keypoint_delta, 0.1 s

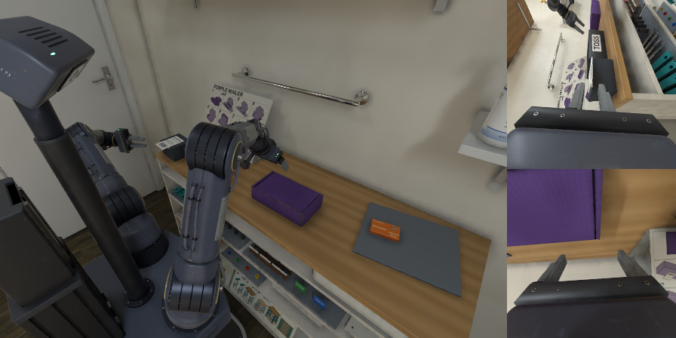R 63 534 795, 38 82 44, -75 0 66, 98. L -552 572 1052, 99 7 -13, -7 100 1, 25. Base. Camera 1433, -2 58 82, 100 3 0

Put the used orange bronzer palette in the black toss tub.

R545500468498499504495499500 L500500500 B500500500
